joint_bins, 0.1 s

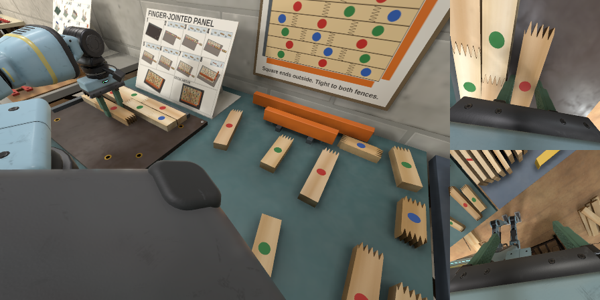R joints 39 130 33 119 144 -98 43, 305 -306 1158, 0 0 -100, 0 -100 0, 110. L joints 118 119 -86 85 91 -91 -103, 177 756 881, 0 1 -100, -93 -37 0, 39. Torso joints 339. Base. Head 57 44. Camera 181 69 1243, 39 61 -69, 84 -54 0

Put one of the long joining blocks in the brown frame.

128 128 128 128 128 128 128 255 128 128 128 128 128 128 128 135 128 128 128 128 128 128
